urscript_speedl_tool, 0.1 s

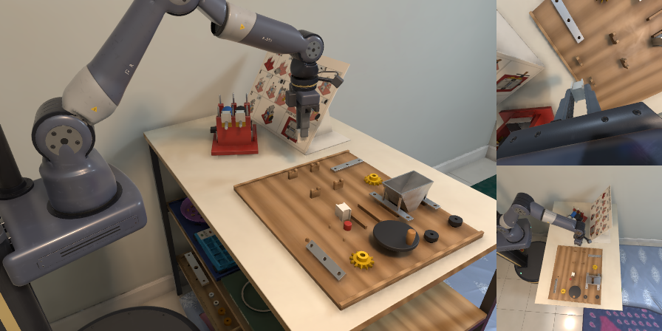R 133 439 922, 1 100 1, 20 0 -98, 22. Base. Camera 1423, -2 51 86, 100 3 0

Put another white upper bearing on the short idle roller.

speedl(in_tool([-0.050, -0.250, -0.061, 0.02, 0.02, 0.18]), a=5)
rq_move(255)
set_base([0.000, 0.000, 0.00])
